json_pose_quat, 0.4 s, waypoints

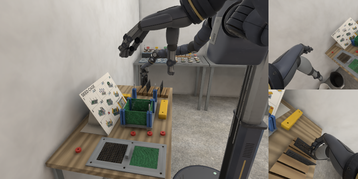R 539 -548 157, -4 0 -100, 100 -8 -4, 0, tips 17 42 123, 21 56 124, 4 55 123, -10 40 66, -22 39 60. L 360 470 551, 29 -9 -95, -91 27 -30, 96, tips 15 12 123, 21 -106 124, 4 -106 125, -13 -107 122, -28 -104 102. Base. Camera 305 863 647, 22 -89 -40, -97 -22 -3
{"right": {"position": [0.539, -0.548, 0.157], "rotation": [0.013, -0.733, -0.680, 0.016], "gripper": 0.000, "thumb": [0.017, 0.042, 0.123], "index": [0.021, 0.056, 0.124], "middle": [0.004, 0.055, 0.123], "ring": [-0.010, 0.040, 0.066], "little": [-0.022, 0.039, 0.060]}, "left": {"position": [0.360, 0.470, 0.551], "rotation": [0.090, -0.590, 0.793, -0.124], "gripper": 0.096, "thumb": [0.015, 0.012, 0.123], "index": [0.021, -0.106, 0.124], "middle": [0.004, -0.106, 0.125], "ring": [-0.013, -0.107, 0.122], "little": [-0.028, -0.104, 0.102]}, "base": [0.000, 0.000, 0.000]}

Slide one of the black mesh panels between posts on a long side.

{"right": {"position": [0.533, -0.531, 0.274], "rotation": [0.019, -0.728, -0.686, 0.016], "thumb": [0.018, 0.058, 0.117], "index": [0.021, 0.048, 0.120], "middle": [0.004, 0.048, 0.119], "ring": [-0.010, 0.040, 0.067], "little": [-0.021, 0.039, 0.060]}}
